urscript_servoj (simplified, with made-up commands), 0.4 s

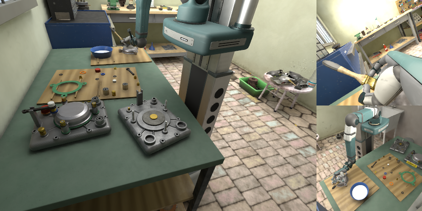R joints 84 77 96 -69 78, 159 -647 881, 66 -69 -30, -72 -70 3, 11, tips 17 28 107, 17 63 109, 6 45 62. Torso joints 747. Base. Camera 558 629 1251, -41 -69 -59, -88 47 6
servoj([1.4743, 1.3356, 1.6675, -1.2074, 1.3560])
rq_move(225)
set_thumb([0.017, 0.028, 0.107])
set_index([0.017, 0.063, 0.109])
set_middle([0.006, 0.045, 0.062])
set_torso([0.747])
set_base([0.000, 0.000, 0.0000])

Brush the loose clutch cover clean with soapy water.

servoj([1.4494, 1.3223, 1.7396, -1.2651, 1.3557])
rq_move(255)
set_thumb([0.017, 0.039, 0.101])
set_index([0.021, 0.048, 0.101])
set_base([0.000, 0.000, 0.0006])
